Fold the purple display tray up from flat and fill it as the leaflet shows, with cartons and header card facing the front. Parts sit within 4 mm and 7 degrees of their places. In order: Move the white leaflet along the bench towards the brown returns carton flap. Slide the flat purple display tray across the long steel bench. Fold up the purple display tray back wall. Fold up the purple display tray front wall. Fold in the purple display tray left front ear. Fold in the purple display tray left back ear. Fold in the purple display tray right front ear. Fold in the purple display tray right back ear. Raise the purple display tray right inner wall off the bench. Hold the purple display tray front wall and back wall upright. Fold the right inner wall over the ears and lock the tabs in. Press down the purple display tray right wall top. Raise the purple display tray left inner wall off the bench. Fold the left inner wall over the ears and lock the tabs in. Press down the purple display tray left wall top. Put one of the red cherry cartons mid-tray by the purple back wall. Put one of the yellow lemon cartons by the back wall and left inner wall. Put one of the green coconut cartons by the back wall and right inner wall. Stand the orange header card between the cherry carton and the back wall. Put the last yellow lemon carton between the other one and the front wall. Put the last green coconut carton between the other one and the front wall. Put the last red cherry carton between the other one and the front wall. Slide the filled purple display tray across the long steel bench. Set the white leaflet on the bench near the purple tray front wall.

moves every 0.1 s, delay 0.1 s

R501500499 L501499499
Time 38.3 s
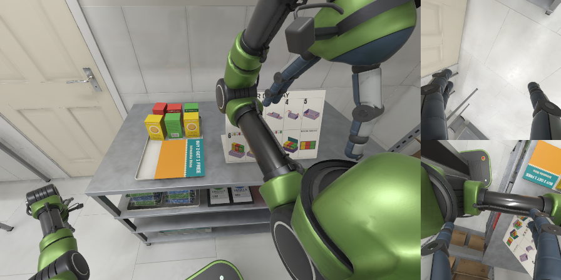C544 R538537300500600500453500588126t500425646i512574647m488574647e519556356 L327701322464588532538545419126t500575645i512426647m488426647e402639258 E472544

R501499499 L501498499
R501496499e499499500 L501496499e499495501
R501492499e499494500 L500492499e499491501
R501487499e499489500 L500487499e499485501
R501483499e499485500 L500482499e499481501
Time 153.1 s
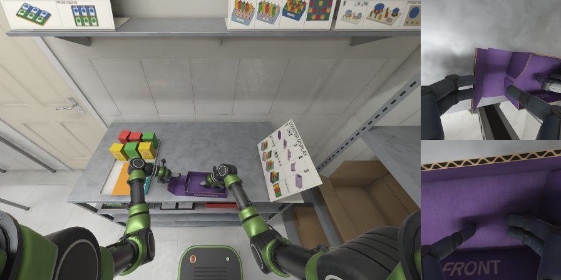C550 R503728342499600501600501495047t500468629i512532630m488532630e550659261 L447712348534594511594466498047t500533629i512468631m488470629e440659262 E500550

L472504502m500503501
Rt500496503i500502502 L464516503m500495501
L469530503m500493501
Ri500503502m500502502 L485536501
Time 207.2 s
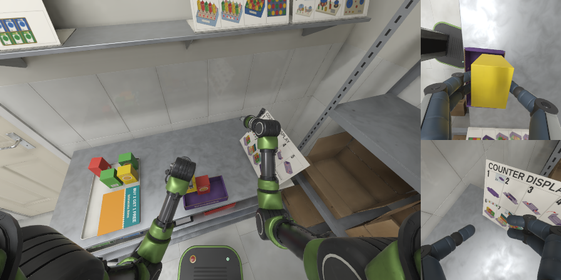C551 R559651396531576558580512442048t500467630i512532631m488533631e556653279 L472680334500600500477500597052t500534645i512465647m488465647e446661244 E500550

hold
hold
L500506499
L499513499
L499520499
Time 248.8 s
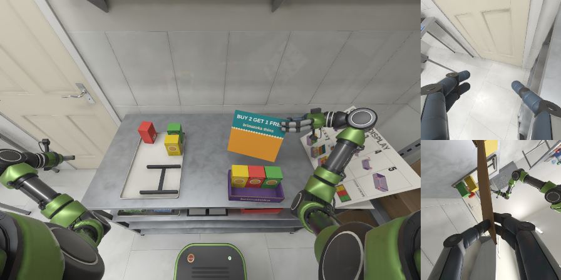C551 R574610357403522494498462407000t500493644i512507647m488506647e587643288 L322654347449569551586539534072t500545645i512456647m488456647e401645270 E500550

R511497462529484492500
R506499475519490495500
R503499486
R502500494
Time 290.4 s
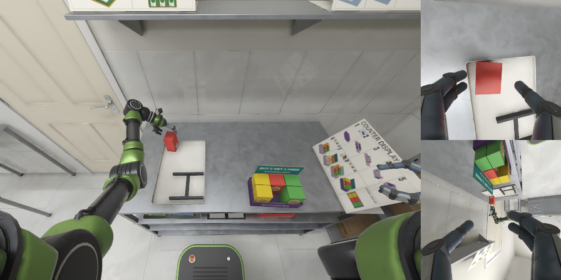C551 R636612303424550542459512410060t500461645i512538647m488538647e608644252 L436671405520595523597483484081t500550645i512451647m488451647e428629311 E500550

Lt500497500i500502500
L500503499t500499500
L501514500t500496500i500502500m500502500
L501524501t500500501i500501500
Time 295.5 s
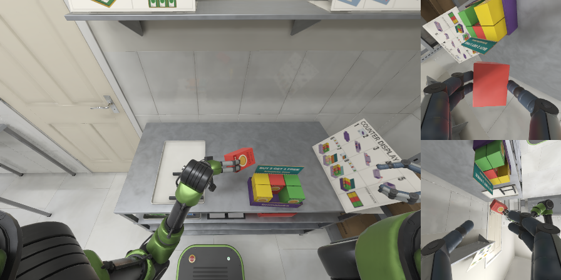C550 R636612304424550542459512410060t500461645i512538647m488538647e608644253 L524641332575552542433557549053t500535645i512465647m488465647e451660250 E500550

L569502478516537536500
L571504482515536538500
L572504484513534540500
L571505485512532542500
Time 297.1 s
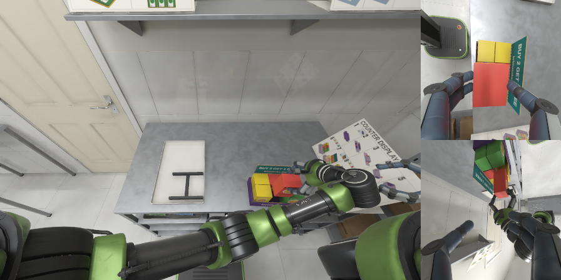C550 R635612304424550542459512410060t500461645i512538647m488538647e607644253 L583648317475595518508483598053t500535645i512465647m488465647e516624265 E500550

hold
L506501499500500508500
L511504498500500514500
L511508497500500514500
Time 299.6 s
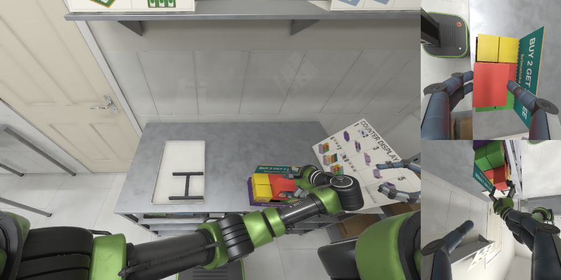C550 R635612304424550542459512410060t500461645i512538647m488538647e607644253 L583660318476596517508484598053t500535645i512465647m488465647e513627265 E500550

L499527500
L499528499501500500500
L498529498
L498528498
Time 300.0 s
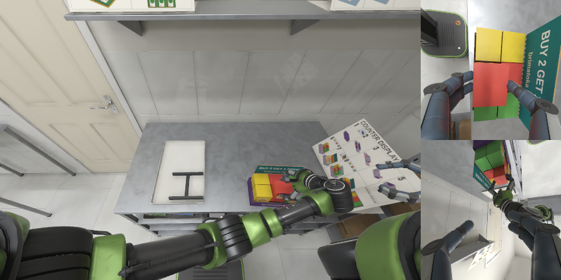C550 R635612304424550542459512410060t500461645i512538647m488538647e607644253 L583669319476596517507484598053t500535645i512465647m488465647e512628265 E500550

L498523498
L499516499
L499508499
L499503499
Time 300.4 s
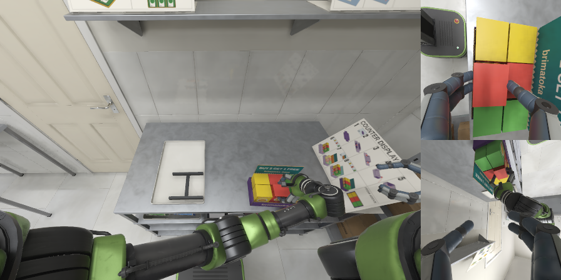C550 R635612304424550542459512410060t500461645i512538647m488538647e607644253 L582677319476595518508484598053t500535645i512465647m488465647e512629264 E500550

hold
hold
Lt500489499i500511498m500511498
Lt500496500i500504500m500504500
Lt500501500i500499500m500499500
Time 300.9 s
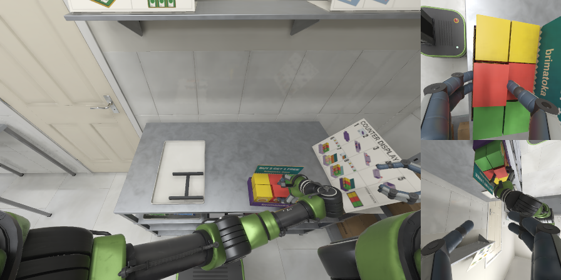C550 R635612304424550542459512410060t500461645i512538647m488538647e607644253 L583678319476595518508483598053t500535645i512465647m488465647e512629264 E500550

Lt500502500i500498500m500498500
Lt500503500i500497500m500497500
Lt500504500i500496500m500496500
Lt500508500i500494500m500494500
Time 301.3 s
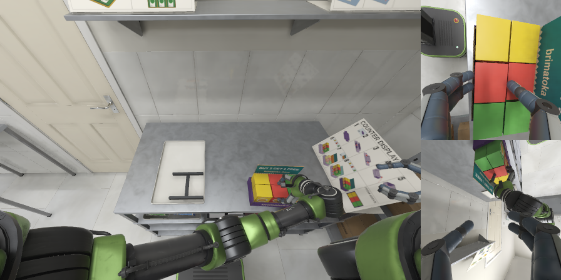C550 R635612304424550542459512410060t500461645i512538647m488538647e607644253 L583678319476595518508483598058t500537645i512462647m488462647e512629264 E500550

Lt500508500
Lt500504500
Li500499499m500499499
R497497498501500499500 L498497499
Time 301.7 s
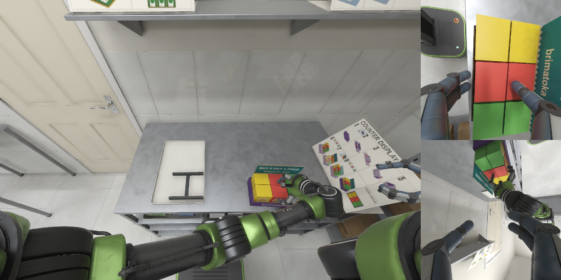C550 R635612304424550542459512410060t500461645i512538647m488538647e607644253 L583678319476595518508483598071t500545645i512457647m488457647e512629264 E500550

R491490496502501493500 L498483499500499498500
R483482494503501487500 L497469499501498494500
R478477492503501482500 L492465499502493482500
R477476492503501481500 L485471498503489469500
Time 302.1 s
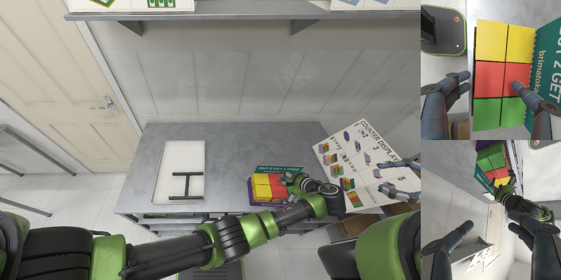C550 R632609303428555543459517410060t500461645i512538647m488538647e607645252 L582673319479596518506483598071t500545645i512457646m488457646e511629264 E500550

R483482494 L478480498503484458500
R489489496502500492500 L474485497502481454500
L472488497500479452500
L470490497497477453500
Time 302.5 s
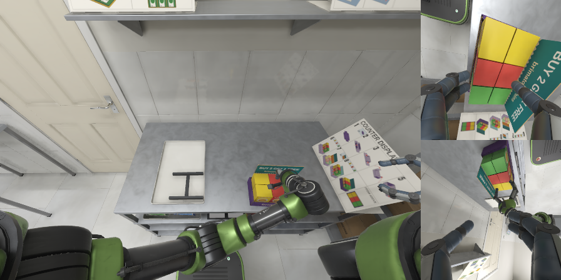C550 R628604301437564545462525411060t500461645i512538647m488538647e608644252 L578666318518596521481482597071t500545645i512457646m488457646e497643262 E500550

L469491496495476454500
L468491496493475455500
L467492495491475455500
L466493495488474456500
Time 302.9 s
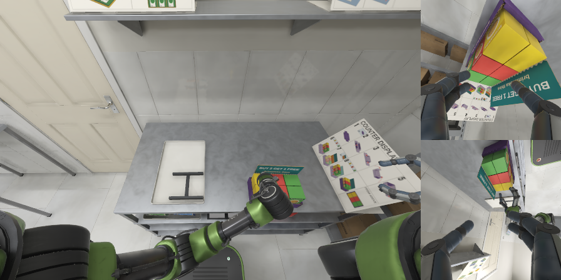C550 R628604301437564545462526411060t500461645i512538647m488538647e608644252 L569663318557578527453504588071t500545645i512457646m488457646e476654256 E500550

L465495495486473457500
L465497495484472459500
L465499495482472460500
L465501495480472460500
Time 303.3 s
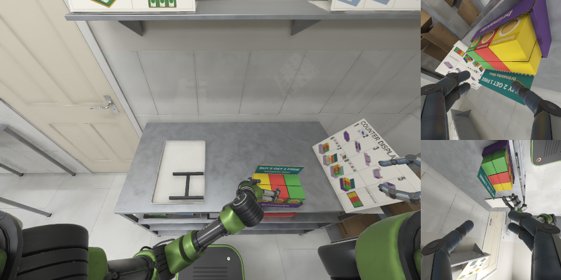C550 R628604301437564545462526411060t500461645i512538647m488538647e608644252 L560661317578550538440542568071t500545645i512457646m488457646e457660249 E500550

L465501495479471461500
L465502495478471462500
L465502495477471463500
L466503495476471464500
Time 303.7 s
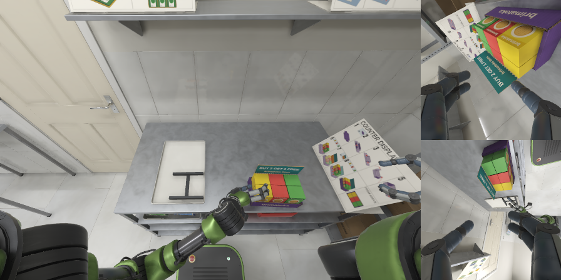C550 R628604301437564545462526411060t500461645i512538647m488538647e608644252 L549661316580526554450578536071t500545645i512457646m488457646e442661241 E500550

L469505495475471464500
L471508495474470465500
L475513495472470467500
L477518496471470468500
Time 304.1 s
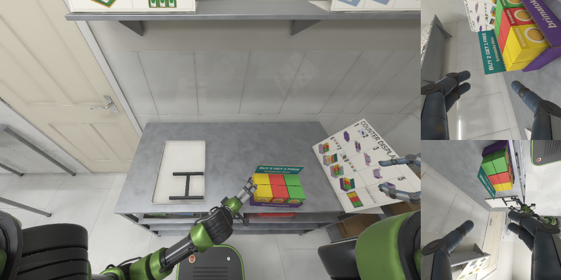C550 R628604301437564545462526411060t500461645i512538647m488538647e608644252 L539663315567514573479598500071t500545645i512457646m488457646e432660236 E500550

L480522496470470469500
L482525497470469470500
L483525497470469471500
L484525497469469471500
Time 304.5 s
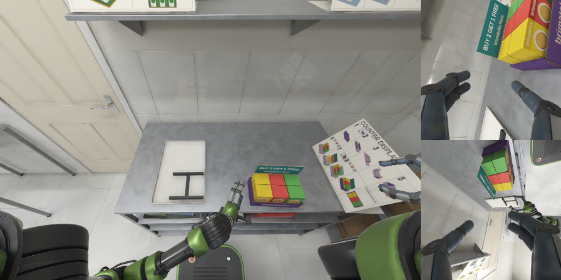C550 R628604301437564545462526411060t500461645i512538647m488538647e608644252 L533670314545521587518593468071t500545645i512457646m488457646e428659234 E500550

L484525497469468472500
L485524497469467473500
L485523498469467474500
L486522498469467474500
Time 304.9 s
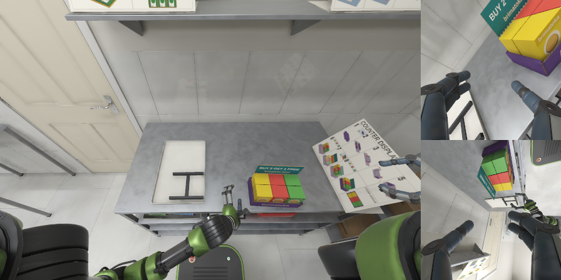C550 R628604301437564545462526411060t500461645i512538647m488538647e608644252 L528678313523540589558567454071t500545645i512457646m488457646e428659234 E500550

L485522499469466474500
L486521499470466474500
L485521500470465475500
L486520500470466476500
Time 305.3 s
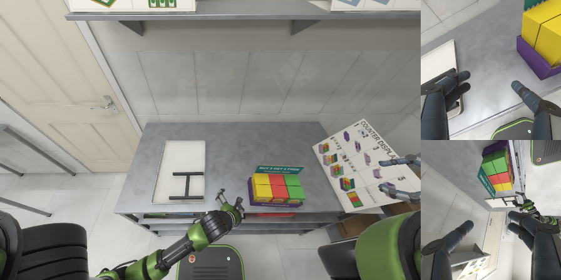C550 R628604301437564545462526411060t500461645i512538647m488538647e608644252 L523686313507564576588532465071t500545645i512457646m488457646e429659234 E500550

L487518500473469479500
L490514499478474483500
L493509499486483489500
hold
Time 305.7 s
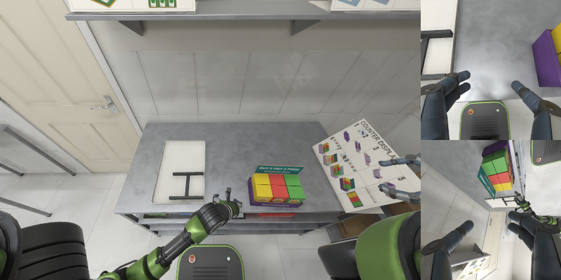C550 R628604301437564545462526411060t500461645i512538647m488538647e608644252 L519692313502583556600504492071t500545645i512457646m488457646e431659233 E500550

hold
L498501499499499499500
hold
hold
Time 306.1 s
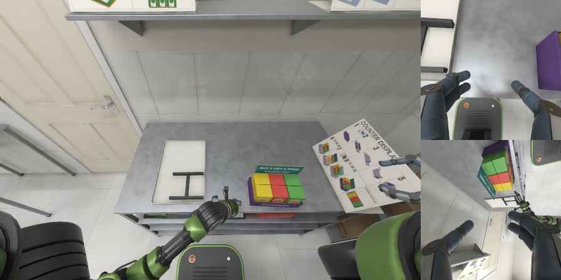C550 R628604301437564545462526411060t500461645i512538647m488538647e608644252 L518693313502585553600500497071t500545645i512457646m488457646e431659233 E500550

hold
R499497499 L499497499
R499491499e500491500 L499491499e501492501
R499482499e500482500 L499481499e501483501
R499472499e501474500 L500472499e501475501
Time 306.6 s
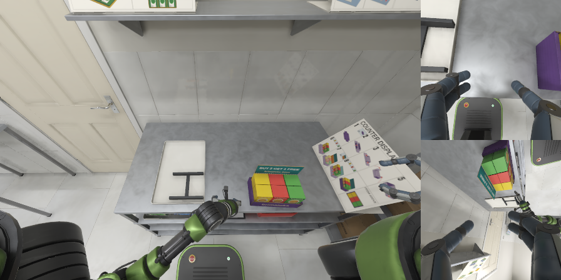C550 R628604301437564545462526411060t500461645i512538647m488538647e608644252 L518692313502585553600500497071t500545645i512457646m488457646e431660232 E500550

R499466499e504469501 L499466499e502472502
R498466499e503469501 L499467499e502472501
R498468499e502470500 L499469499e501472501
R498472499e499472500 L499472500e501472501
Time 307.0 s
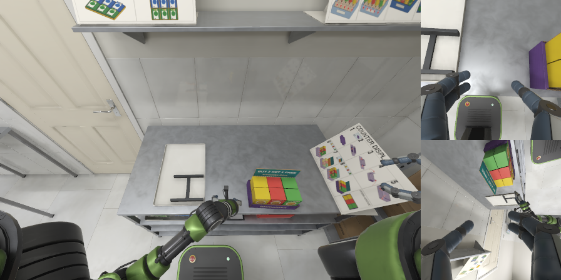C550 R628603302437564545462526411060t500461645i512538647m488538647e609644252 L518691313502585553600500497071t500545645i512457646m488457646e432660233 E500550

R499478499e495476499 L499478500e500472500
hold
hold
hold
